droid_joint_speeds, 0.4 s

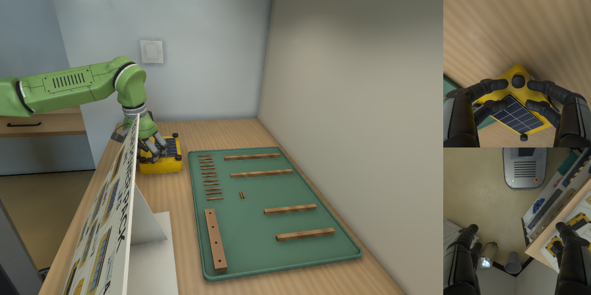R joints -20 -43 88 73 105 165 34, 377 -91 1058, 0 0 -100, 0 100 0, 126, tips 18 -74 147, 18 74 147, -18 74 147, -18 -74 147. L joints 68 -20 15 104 138 112 91, 173 488 848, -4 15 -99, -96 -26 0, 27, tips 18 22 131, 18 -21 131, -18 -21 130, -18 21 130. Torso joints 827. Base. Camera 743 175 1237, -58 65 -49, 73 68 5

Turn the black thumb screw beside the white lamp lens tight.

[0.00, 0.00, 0.00, 0.00, 0.00, 0.00, 0.00, 0.00, 0.000, 0.000, 0.000, 0.000, 0.000, 0.000, 0.000, 0.000, 0.000, 0.000, 0.000, 0.000, -0.05, 0.13, -0.05, -0.07, -0.39, 0.47, 1.84, 0.78, 0.000, 0.000, 0.000, 0.000, 0.000, 0.000, 0.000, 0.000, 0.000, 0.000, 0.000, 0.000, 0.000, 0.000, 0.000, 0.000]
